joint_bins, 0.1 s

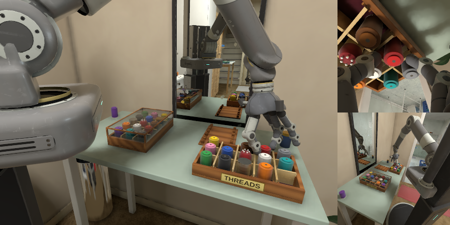R joints -19 48 -11 94 -16 43 -2, 654 62 74, 6 -18 -98, 99 12 4, 42, tips 0 -34 175, 30 100 174, 0 32 178, -30 100 174. Torso joints 787. Base. Camera 222 -392 375, 23 92 -32, 97 -24 -1

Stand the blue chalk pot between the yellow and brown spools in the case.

128 125 128 128 127 132 127 75 128 128 128 128 131 126 128 128 128 128 132 125 128 128 128 128
